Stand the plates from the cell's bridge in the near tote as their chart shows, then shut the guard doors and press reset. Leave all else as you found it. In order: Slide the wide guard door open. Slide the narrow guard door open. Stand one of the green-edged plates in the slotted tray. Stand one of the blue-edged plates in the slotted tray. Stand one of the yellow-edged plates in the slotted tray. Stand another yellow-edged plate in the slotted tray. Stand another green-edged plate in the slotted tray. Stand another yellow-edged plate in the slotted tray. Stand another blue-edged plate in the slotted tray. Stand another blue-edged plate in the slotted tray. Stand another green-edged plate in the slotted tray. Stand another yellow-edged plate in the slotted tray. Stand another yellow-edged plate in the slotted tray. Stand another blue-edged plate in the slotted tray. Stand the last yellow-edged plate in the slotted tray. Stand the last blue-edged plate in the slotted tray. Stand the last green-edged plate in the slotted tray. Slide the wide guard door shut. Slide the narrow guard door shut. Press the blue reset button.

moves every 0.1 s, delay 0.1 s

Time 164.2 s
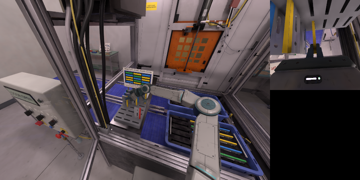C535 R482626401427564525466499406009e590582328 E516535

R504463498500500499500e499486493
R522475492499500495500e509485486
R543491485497500491500e521484478
R560499479496500489500e528484472
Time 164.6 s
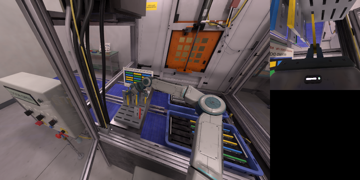C535 R485613399429566525466500406009e591575325 E516535

R566500477495500487500e528483468
R568500475495500485500e525483467
R569500475494499485500
R569504474494499484500
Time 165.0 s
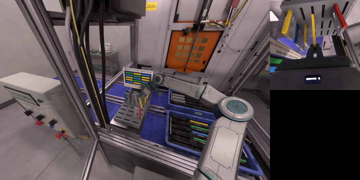C535 R511613390443580521466500406009e602568312 E516535

R568510472494500483500
R566518470493500482500e513486469
R564523469493500481500e511490473
R564527469493500481500
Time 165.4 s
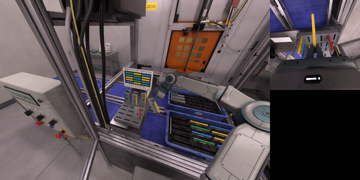C535 R540617379464592513466500406009e609561298 E516535

R563528468493499480500
R562529468492500480500e502488479
R561530469492500480500e501490482
R560533469493500480500e500492486
